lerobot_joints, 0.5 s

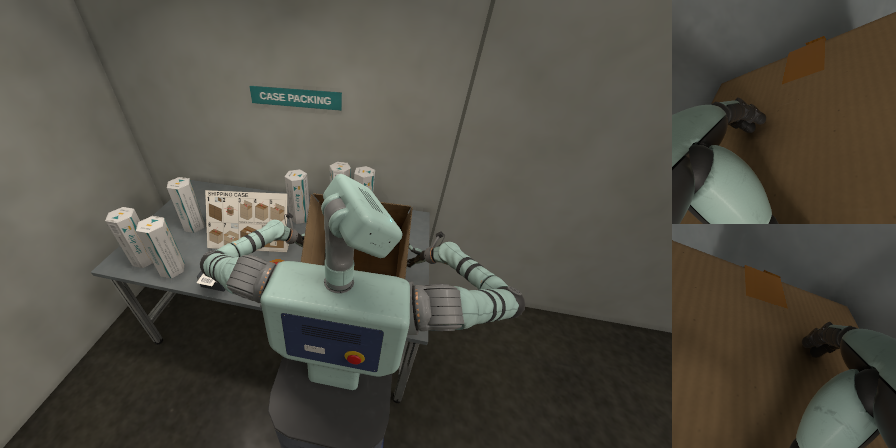R joints 37 58 -48 90 125 -47 119, 513 -168 233, 24 97 2, 15 -2 -99, 81, tips 13 -31 89, 18 110 90, 6 111 91. L joints 32 55 -39 90 121 -54 122, 513 178 233, 25 -97 2, -16 -2 99, 81, tips 13 31 89, 18 -110 90, 4 -113 90. Torso joints 318. Base. Camera -449 -88 1157, 75 15 -64, 20 -98 0
{"right_j1.pos": 37.3, "right_j2.pos": 58.0, "right_j3.pos": -47.8, "right_j4.pos": 90.0, "right_j5.pos": 125.1, "right_j6.pos": -47.3, "right_j7.pos": 119.3, "right_grip.pos": 100, "right_thumb_x.pos": 13.5, "right_thumb_y.pos": -31.3, "right_thumb_z.pos": 88.6, "right_index_x.pos": 17.9, "right_index_y.pos": 110.1, "right_index_z.pos": 90.0, "right_middle_x.pos": 5.6, "right_middle_y.pos": 110.6, "right_middle_z.pos": 90.6, "left_j1.pos": 32.4, "left_j2.pos": 55.2, "left_j3.pos": -39.2, "left_j4.pos": 89.5, "left_j5.pos": 121.0, "left_j6.pos": -53.6, "left_j7.pos": 122.3, "left_grip.pos": 100, "left_thumb_x.pos": 12.9, "left_thumb_y.pos": 31.1, "left_thumb_z.pos": 89.1, "left_index_x.pos": 17.8, "left_index_y.pos": -109.8, "left_index_z.pos": 90.0, "left_middle_x.pos": 4.3, "left_middle_y.pos": -112.5, "left_middle_z.pos": 89.6, "t1.pos": 318.2, "forward.pos": 0.0, "left.pos": 0.0, "turn_left.pos": 0.0}

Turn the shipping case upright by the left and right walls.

{"right_j1.pos": 43.8, "right_j2.pos": 59.1, "right_j3.pos": -56.1, "right_j4.pos": 87.7, "right_j5.pos": 131.4, "right_j6.pos": -54.3, "right_j7.pos": 139.8, "right_grip.pos": 100, "right_thumb_x.pos": 13.0, "right_thumb_y.pos": -31.2, "right_thumb_z.pos": 88.6, "right_index_x.pos": 17.9, "right_index_y.pos": 110.0, "right_index_z.pos": 90.0, "right_middle_x.pos": 2.5, "right_middle_y.pos": 100.7, "right_middle_z.pos": 95.7, "left_j1.pos": 38.7, "left_j2.pos": 57.1, "left_j3.pos": -47.6, "left_j4.pos": 87.5, "left_j5.pos": 127.1, "left_j6.pos": -60.1, "left_j7.pos": 143.2, "left_grip.pos": 100, "left_thumb_x.pos": 13.0, "left_thumb_y.pos": 30.5, "left_thumb_z.pos": 89.7, "left_index_x.pos": 17.5, "left_index_y.pos": -109.3, "left_index_z.pos": 90.5, "left_middle_x.pos": 1.9, "left_middle_y.pos": -104.4, "left_middle_z.pos": 94.7, "t1.pos": 318.3, "forward.pos": 0.0, "left.pos": 0.1, "turn_left.pos": 0.0}
